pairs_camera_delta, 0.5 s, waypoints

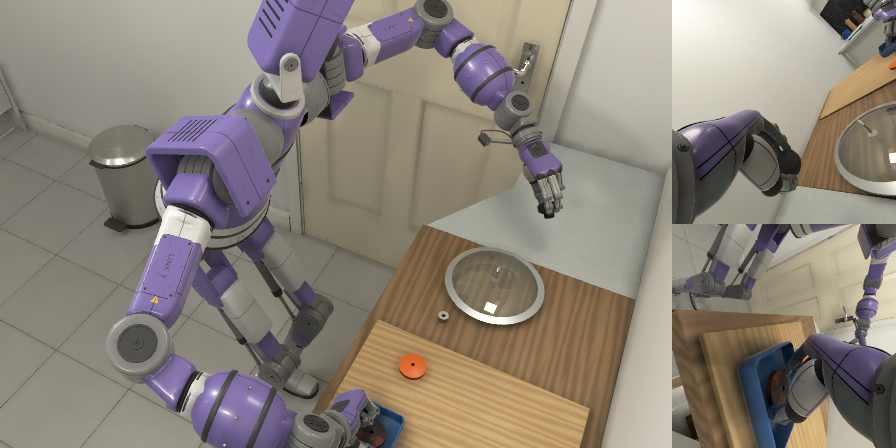R 61 373 1127, 57 59 57, 5 -72 69, 32, tips 14 14 124, 14 77 125, 6 45 63, -10 43 56. L 457 -42 1353, 33 89 30, -12 -28 95, 34, tips 15 -22 124, 24 -71 125, 7 -70 126, -10 -43 55. Base. Camera 1098, 0 -69 -72

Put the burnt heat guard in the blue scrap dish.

R: position x=+0 y=+1 z=+2 rotation rx=+0.0 ry=-0.1 rz=+0.0 grip=+9 thumb thumb_x=+1 thumb_y=-5 thumb_z=+0 index index_x=+1 index_y=+8 index_z=+0 middle middle_x=+0 middle_y=-1 middle_z=+6 ring ring_x=+0 ring_y=-2 ring_z=+5 | L: position x=+0 y=+0 z=+0 grip=-15 thumb thumb_x=+1 thumb_y=-18 thumb_z=-5 index index_x=-1 index_y=+9 index_z=-2 middle middle_x=+0 middle_y=+8 middle_z=-2 ring ring_x=+0 ring_y=+0 ring_z=+0 | base forward=+0 left=+0 turn_left=+0.0
